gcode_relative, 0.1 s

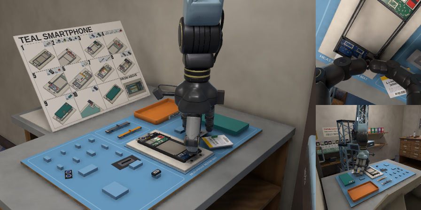R 409 -319 893, 0 1 -100, 15 -99 -1, 2, tips 0 -15 158, 30 111 168, 0 11 160, -30 114 166. Camera 226 430 1308, 33 -87 -37, -94 -35 0

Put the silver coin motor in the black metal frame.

G91 G1 X0.1 Y0.1 Z0.4 A0.0 B0.0 C0.0 S2.7
M100 (thumb) 0.0 -1.0 0.5
M100 (index) 0.0 -1.0 1.0
M100 (middle) 0.0 1.5 0.5
